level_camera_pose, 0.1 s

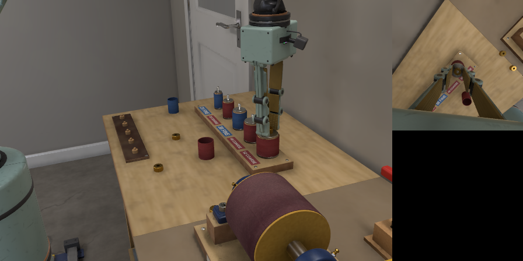R 152 392 899, 0 100 0, -64 0 -77, 35. Base. Camera 1300, -3 41 91, 100 6 0
R538598475500600500436500423035 B500500500

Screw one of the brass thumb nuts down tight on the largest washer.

R538598475500600500436500423011
